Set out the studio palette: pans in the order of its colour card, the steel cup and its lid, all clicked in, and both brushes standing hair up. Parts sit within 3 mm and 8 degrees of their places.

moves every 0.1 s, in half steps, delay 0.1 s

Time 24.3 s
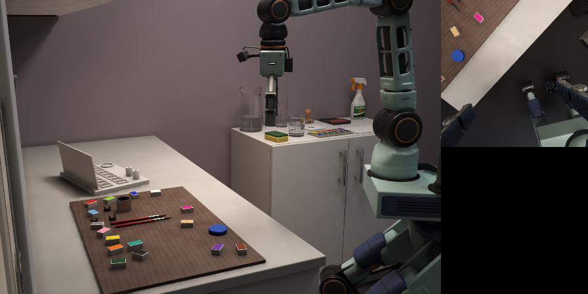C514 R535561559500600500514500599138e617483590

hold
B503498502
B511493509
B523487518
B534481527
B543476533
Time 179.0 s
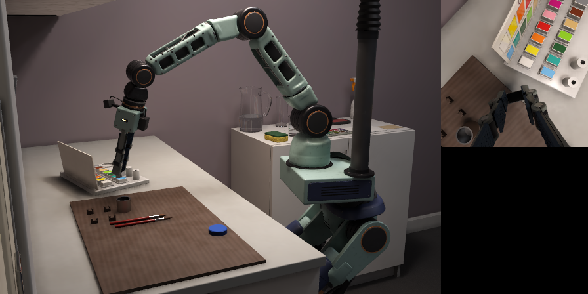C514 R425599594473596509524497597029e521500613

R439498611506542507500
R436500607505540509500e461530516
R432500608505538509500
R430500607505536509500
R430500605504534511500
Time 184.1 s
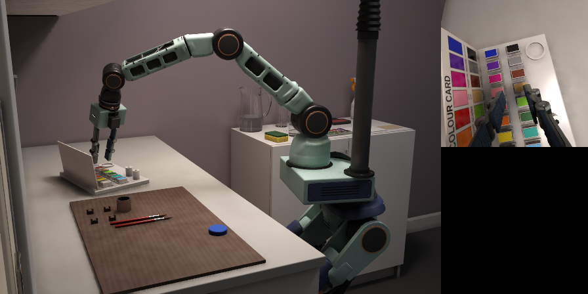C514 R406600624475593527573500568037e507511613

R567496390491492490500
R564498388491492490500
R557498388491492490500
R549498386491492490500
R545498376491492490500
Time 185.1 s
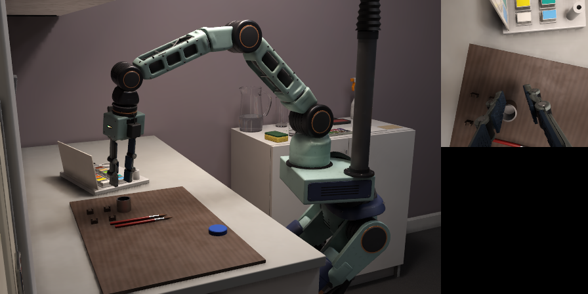C514 R434600562487599511563500578037e516508596

R506518470
R501508487
hold
hold
hold
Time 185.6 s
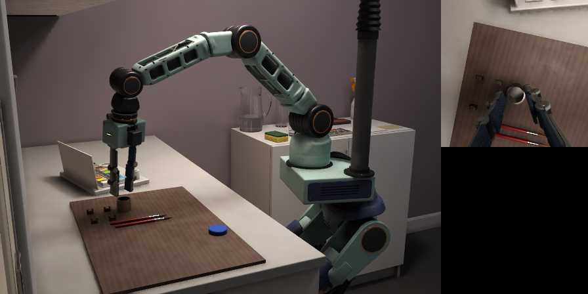C514 R436603554489599510562500578037e515511592

hold
R500500500500500500514
hold
hold
hold
hold
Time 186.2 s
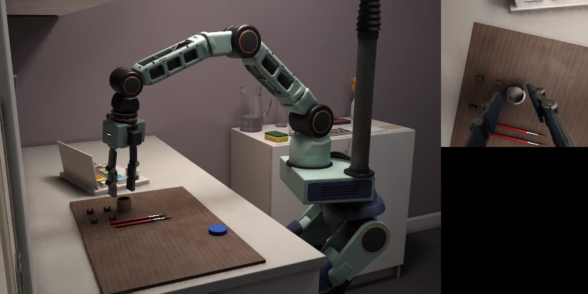C514 R436603554489599509562500578051e515511592

hold
R500512500
R500532500
R500544500498500499500
R500540500
R500526500
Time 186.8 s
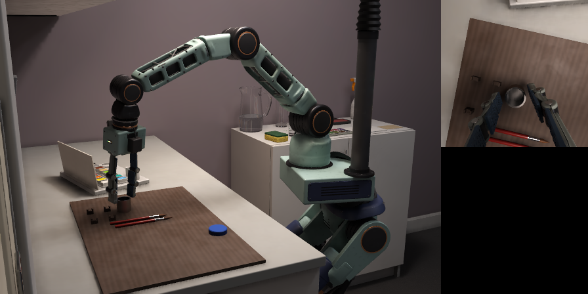C514 R436610554489599509562500578051e513513592

R500512500
hold
hold
hold
R500500500500500500476
hold
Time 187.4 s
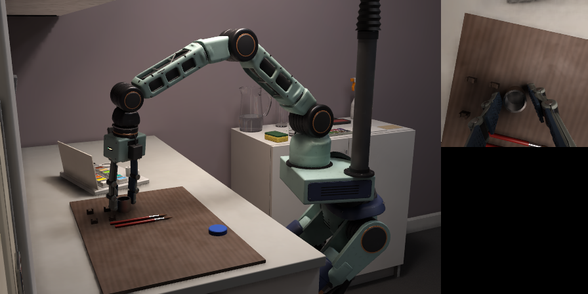C514 R436612554489599509562500578051e513513592

hold
hold
hold
hold
hold
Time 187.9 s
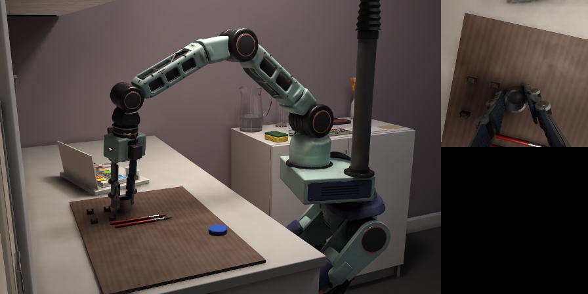C514 R436612554489599509562500578036e513513592

hold
R499488502
R498468506
R492458523500498500500
R484464547500496500500
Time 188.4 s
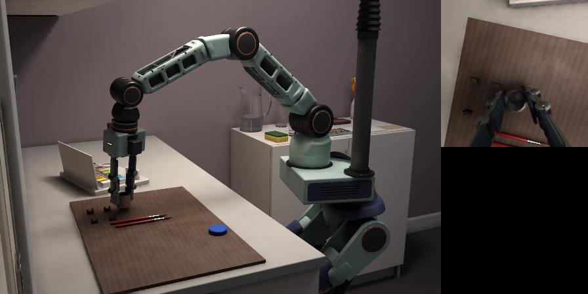C514 R435607556489599509562500579036e514511593

R473476578500494500500
R464484602500492500500e491486557
R460492618500490500500
R459496624500490500500
R458496621500488500500
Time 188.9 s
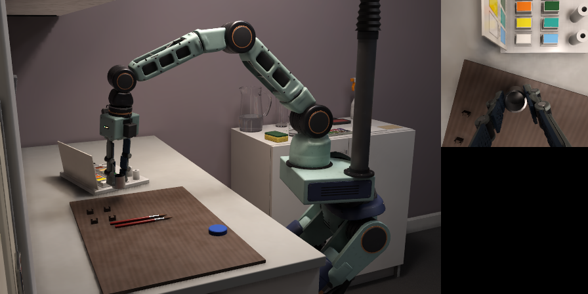C514 R425603583488599507555501583036e512508608

R457496625502488501500
R456498627502488501500
R459498620500488500500
R459498624500488500500
R457498623502488501500
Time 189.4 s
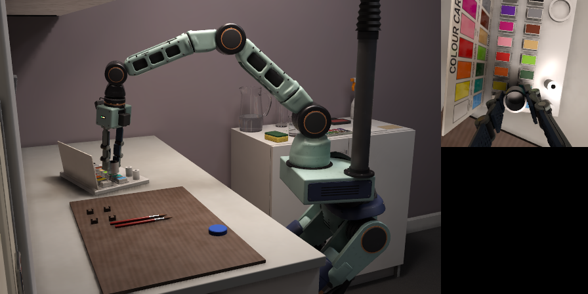C514 R415602614488599506546500589036e508510620

R458498621502488501500
R457500623502488501500
R461502616501490503500
R465504600501492503500
R474510576
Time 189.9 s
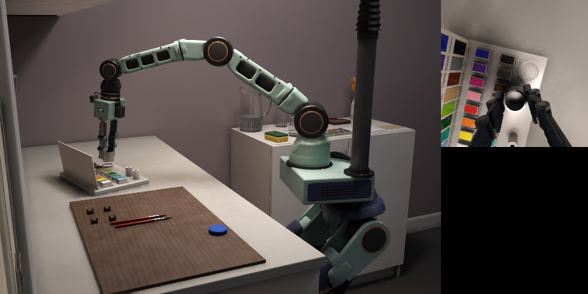C514 R404602646487599505536500593036e500520635

R481518553500498500500
R489516530
R495508511502500501500
hold
hold
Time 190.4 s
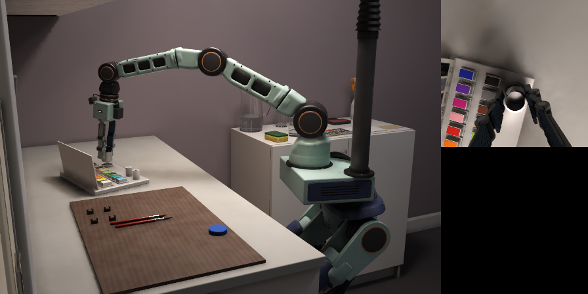C514 R400605656487599505535500594036e496528641

hold
R500508500
R500518500
R500522500
R500518500
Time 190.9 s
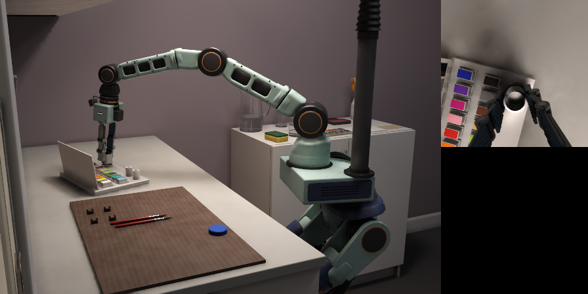C514 R400608656487599505535500594036e496528641

R500516500
R500516500
R500518500
R500526500
R500534500
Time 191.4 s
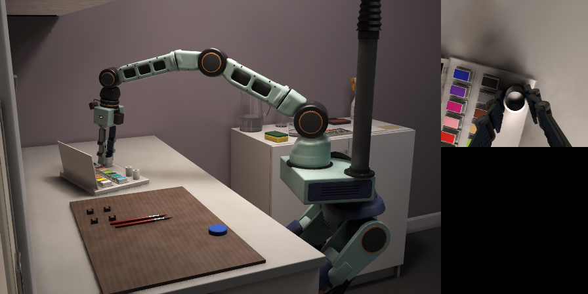C514 R400610656486599505535500594036e495529641

R500540500
R500542500
hold
hold
R500518500501500498500
R500500500500500500500
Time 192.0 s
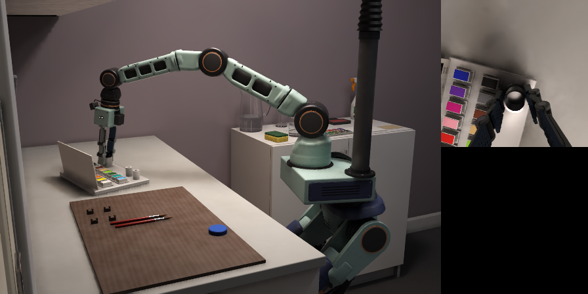C514 R400610656485599505534500594036e495529641

R500494500
hold
hold
R500494500500500500510
R500494500500500500509
hold
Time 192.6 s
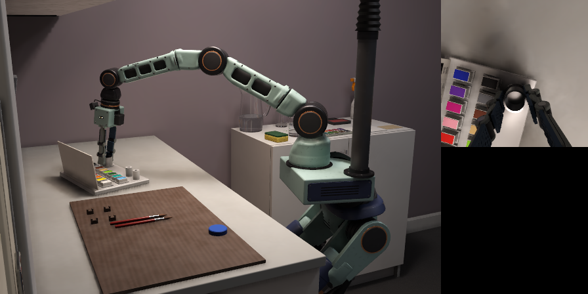C514 R400609656485599505534500594041e496527641

hold
R500490500
R501466498
R507452488
R521454472
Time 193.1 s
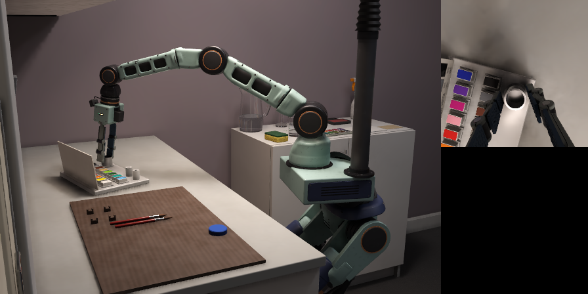C514 R400605656485599505534500594045e497525640

R537464451
R552476426e549430473
R564486408e554430467
R572496400501502498500e556436461
R575500393e556444457
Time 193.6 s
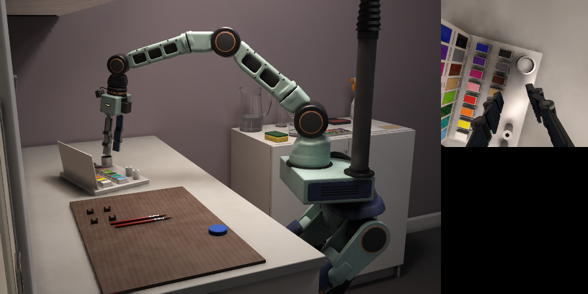C514 R413597638485599505535500594045e511507632

R574502395e551452457
R574502395499502497500
R574502395
R574504395
R576502396
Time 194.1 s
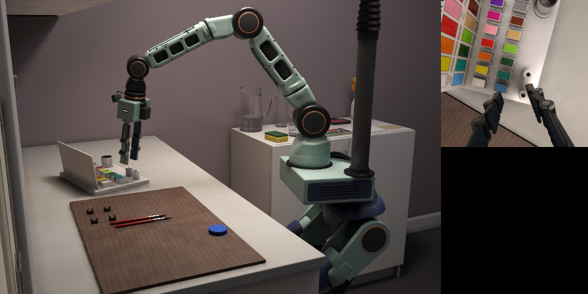C514 R434598609485599506536500593045e525496621

R573502397
R574502395499502497500
R575504393
R575502393
R573502397498502499500
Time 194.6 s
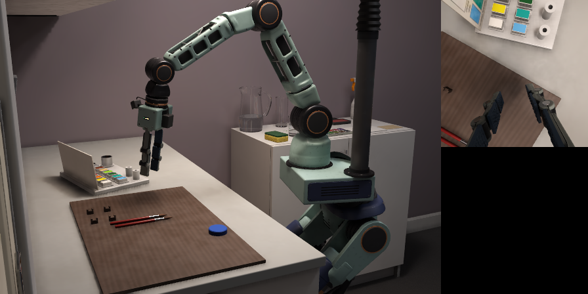C514 R452599583486599506537500593045e533492613

R573502397
R573504397
R573502397499500497500
R574502395
R575502393
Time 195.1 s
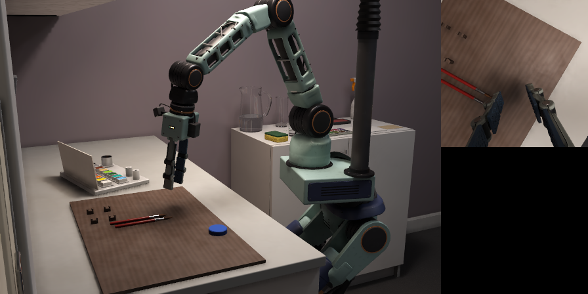C514 R474599552486599506538500592045e540491602

R574506395
R573508397498502499500
R567514405e493520456
R557522418e490522457
R541528440
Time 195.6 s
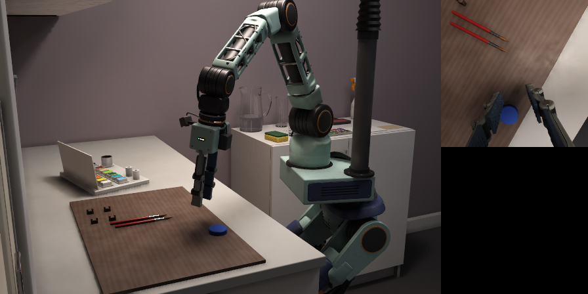C514 R492601527486599506539500592045e540495592

R529532458
R513524480
R505512493
hold
R500500500
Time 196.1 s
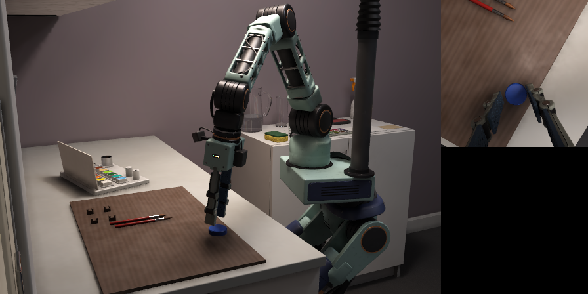C514 R499607518486599505539500592045e539498585

R500500500501500498500
R500500500
hold
R500500500500500500513
hold
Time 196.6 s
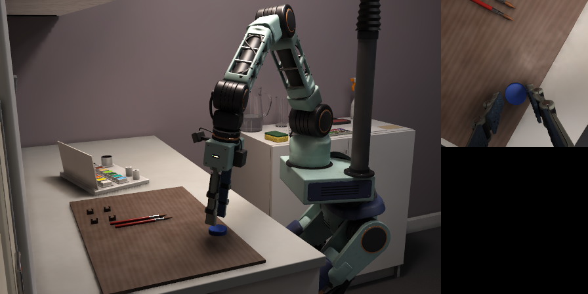C514 R499607518487599506539500592045e539499585

hold
hold
R500506500
R500520500
R502530501
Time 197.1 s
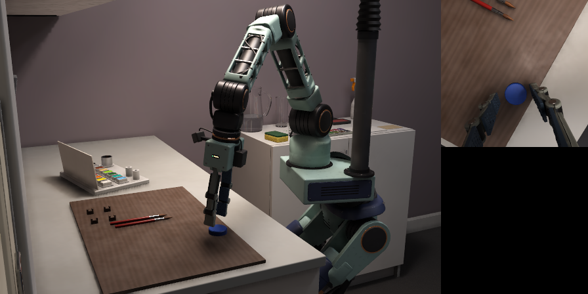C514 R499609517487599506539500592058e539499584

R502528501
R500520500
hold
R500502500
R500500500499502502500
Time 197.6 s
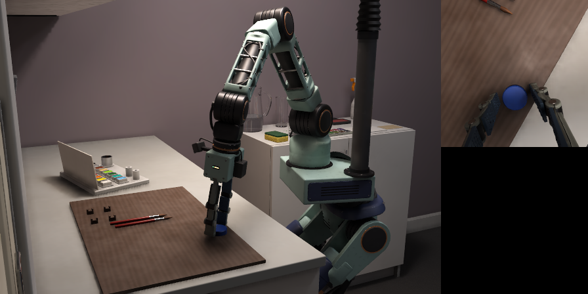C514 R499614518487599506539500592058e538501583

R500500500
hold
R500500500500498500476
hold
hold
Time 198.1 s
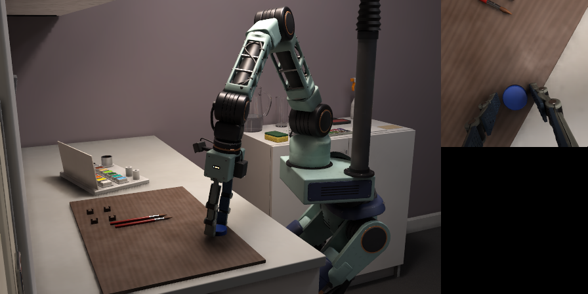C514 R499614518486599505540500592057e538500583

hold
hold
hold
R499488502
R498470506
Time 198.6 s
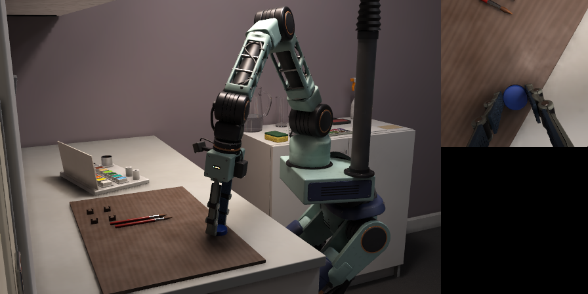C514 R499614518487599506539500592043e538500584

R488460517
R473464536
R457474560
R443482582
R433486595
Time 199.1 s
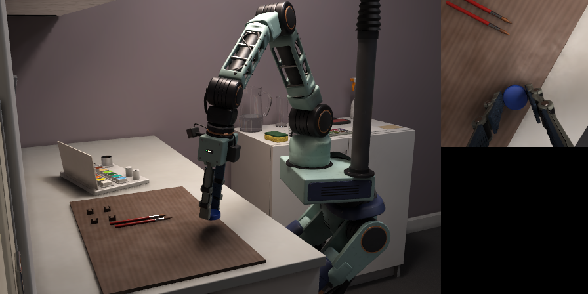C514 R492605528486599505539501592043e539495593

R428490600503500499500
R428494600
R429494602
R427492603500498500500
R427494603
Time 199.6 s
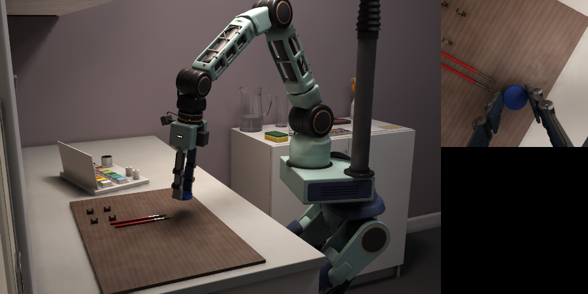C514 R473603555487599506539500592043e537492605

R427496603
R427494603501500503500
R428492600501498503500
R427492603
R427494603
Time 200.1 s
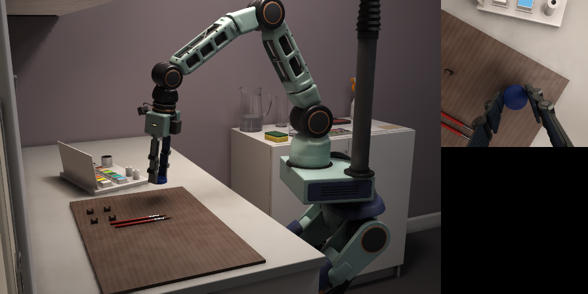C514 R455601580487599505537500593043e533492612

R428496600
R428494602502498501500
R427494603
R428494602e458528543
R428494602
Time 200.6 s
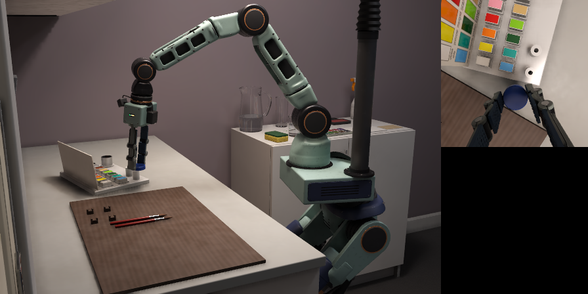C514 R433599610488599506536499593043e520499623

R427494603
R428494602501498503500
R428494602
R428494602
R433500593
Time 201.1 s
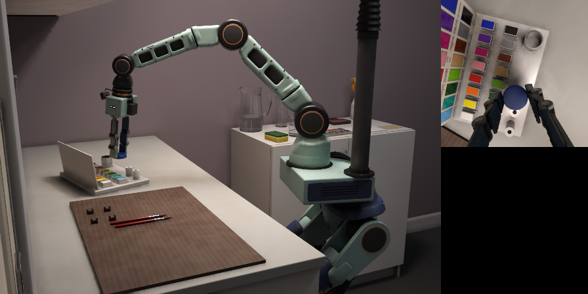C514 R415597635487599506535499594043e509509632

R443504582
R456508562
R468514543502498501500
R482514521
R492508508
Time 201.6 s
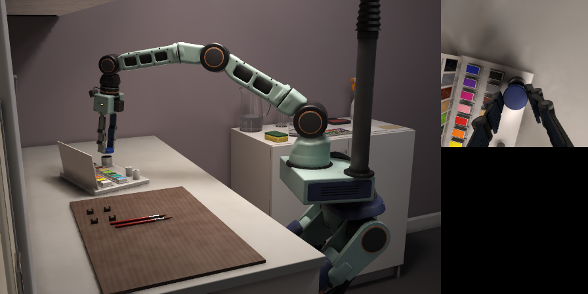C514 R401599655487599505535499594043e497526641

hold
hold
R500506500498500499500
R500514500
R500520500
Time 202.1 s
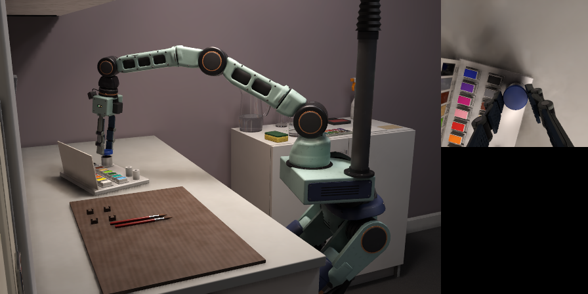C514 R400601656487599505534499594043e496528641

R501520498
R500518500
R500516500
R500518500
R500528500500500500500
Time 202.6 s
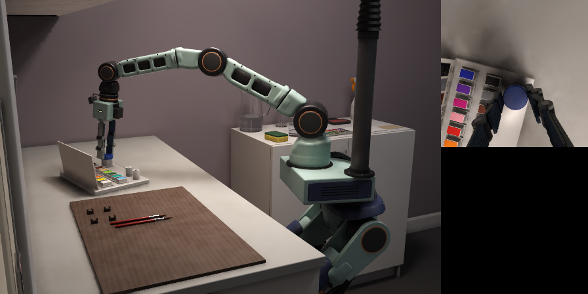C514 R400605656487599505534500594043e496528641

R500536500
R500540500
R500540500
hold
hold
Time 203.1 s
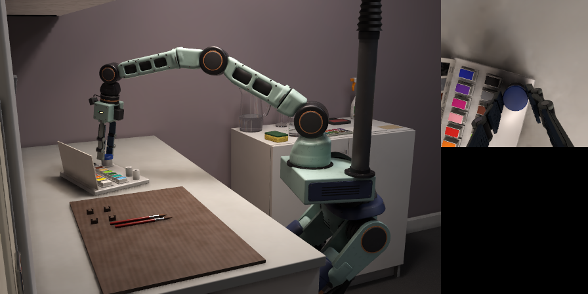C514 R400606656485599505534500594043e496528641

R500516500499500497500
R500500500500500500500
R500496500
hold
hold
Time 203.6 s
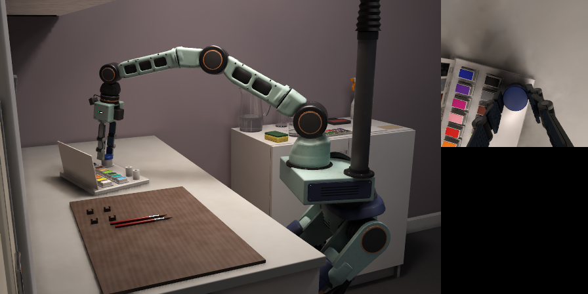C514 R400606656486599505534500594043e497527641

R500496500500500500510
hold
hold
hold
R501490498
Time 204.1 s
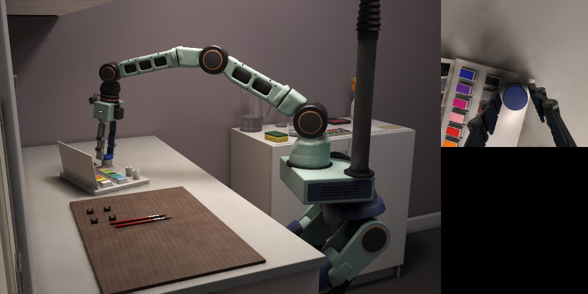C514 R400605656486599505534500594053e497527641

R502472494
R508462482499498502500
R516468459498494504500
R526480431498490506500
R537490405498486506500
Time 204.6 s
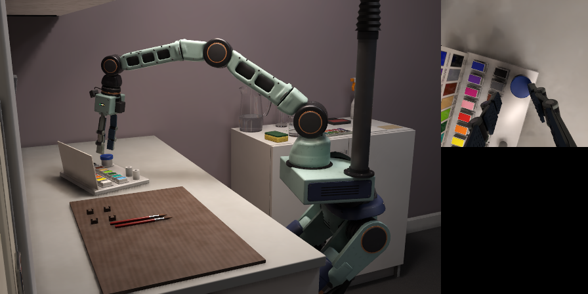C514 R402598650483599504531501595053e500521640

R543498390497482507500
R544504388498480510500
R545506386497478512500
R549506382496476514500
R548506384496476514500e546462481
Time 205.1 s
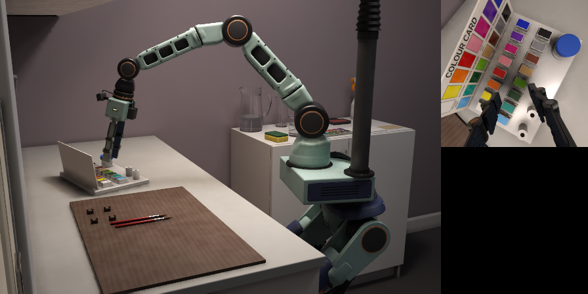C514 R416599617472596497511506599053e517502629

R546506383497476512500
R545506386497476512500
R545506386498474514500
R546506385500476515500
R546506383500476515500
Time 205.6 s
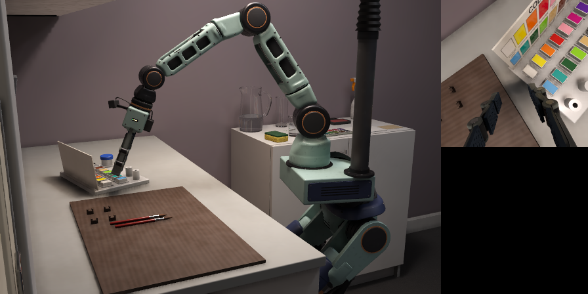C514 R427600589462592489489507599053e525496623

R547508381500478515500
R546508383500478515500
R546508383500480515500
R545508386501482513500
R542510392502484512500
